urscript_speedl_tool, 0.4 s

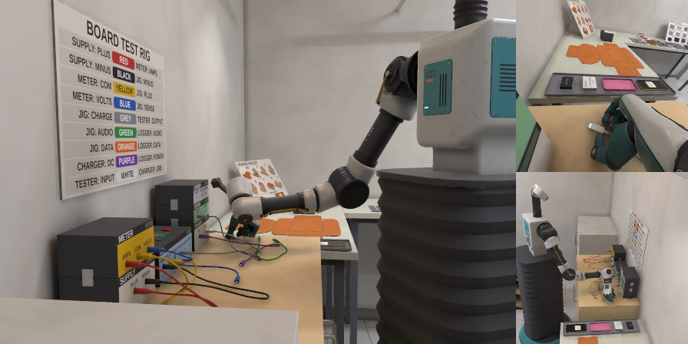R -78 326 1374, -37 90 25, 56 0 83, 11, tips 18 28 107, 18 65 108, 6 44 74, -9 40 66, -21 39 59. Base. Camera 1198, 0 8 100, 100 1 0

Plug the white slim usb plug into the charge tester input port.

speedl(in_tool([-0.005, 0.002, 0.015, 0.00, 0.00, 0.00]), a=5)
rq_move(224)
set_thumb([0.000, 0.000, 0.000])
set_index([0.000, 0.000, 0.000])
set_middle([0.000, 0.000, 0.000])
set_ring([0.000, 0.000, 0.000])
set_little([0.000, 0.000, 0.000])
set_base([0.000, 0.000, 0.000])
